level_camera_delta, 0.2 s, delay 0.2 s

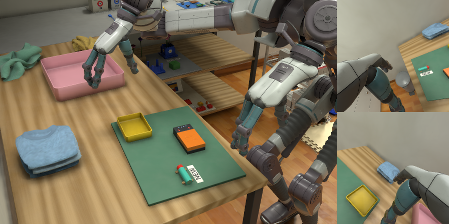R -170 493 962, 0 100 0, -81 0 -59, 119, tips 21 -14 152, 30 130 154, 6 130 155. L 200 455 615, 0 100 0, 81 0 59, 119, tips 22 14 152, 30 -130 154, 6 -130 154. Base. Camera 667, -1 55 84, 100 1 0

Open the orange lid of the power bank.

R502498500500500500500 L502499500500500500500 B473544444
